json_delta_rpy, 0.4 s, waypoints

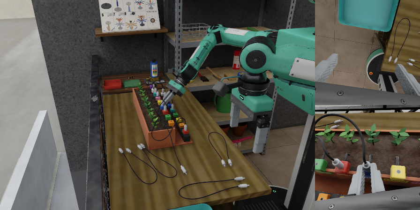R 626 -336 961, 71 20 -67, 27 -96 0, 12. L 577 383 1201, 0 0 -100, 0 -100 0, 110. Base. Camera 902 882 1569, -17 -88 -45, -98 20 -2

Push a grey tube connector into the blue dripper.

{"right": {"position": {"x": 1.2, "y": -0.1, "z": 2.8}, "rotation": {"roll": -0.6, "pitch": 2.8, "yaw": -0.3}, "grip": 0.00}, "left": {"position": {"x": 3.9, "y": -2.2, "z": -0.9}, "rotation": {"roll": 0.1, "pitch": 0.1, "yaw": 0.0}}, "base": {"forward": 0.1, "left": 0.0, "turn_left": 0.0}}
